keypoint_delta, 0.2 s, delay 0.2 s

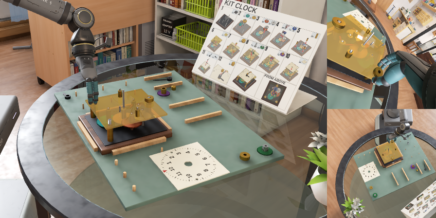R -187 550 1039, 0 100 0, 23 0 -97, 33, tips 12 16 105, 20 62 106, 5 62 105. Base. Camera 649, 1 49 87, 100 -3 0

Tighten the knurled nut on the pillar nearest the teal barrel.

R498500501468499466535499534t500500500i500500500m500500500 B500500500
